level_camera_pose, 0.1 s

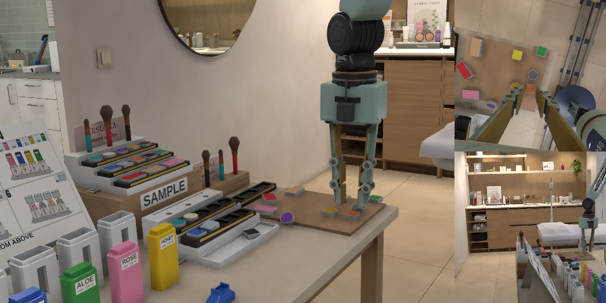R 248 393 1127, -2 100 -1, 86 1 -51, 34. Camera 455, -1 25 97, 100 5 0
R562598532498600499586501449034

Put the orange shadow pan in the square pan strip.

R562598532500600500586500450034
